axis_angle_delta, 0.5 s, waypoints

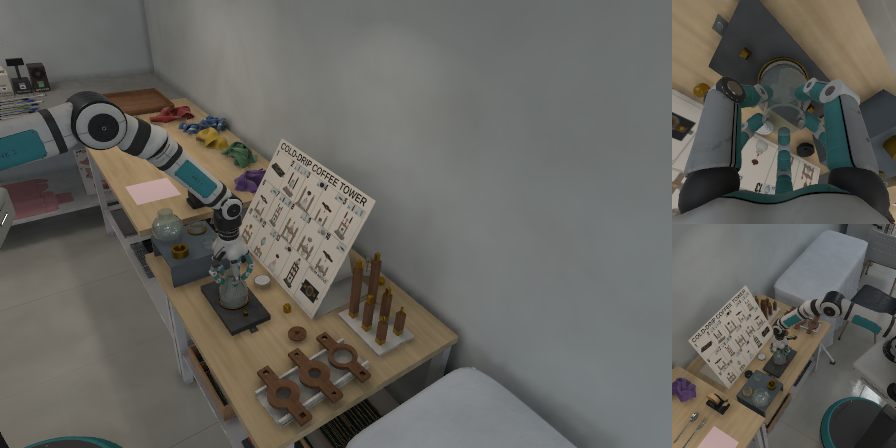R 642 250 120, 0 1 -100, -9 100 1, 51, tips 0 -34 147, 32 -10 147, 20 27 147, -20 27 147, -32 -11 147. Base. Camera 546 -853 1012, 30 79 -54, 95 -32 6

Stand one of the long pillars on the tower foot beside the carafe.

position: 0.6 -1.9 5.8; rotation: -0.13 -0.10 -0.99 0.3; gripper: 6.3; thumb: 0.0 -0.5 0.0; index: 0.5 -0.2 -0.1; middle: 0.4 0.5 0.0; ring: -0.3 0.4 0.0; little: -0.5 -0.2 0.0
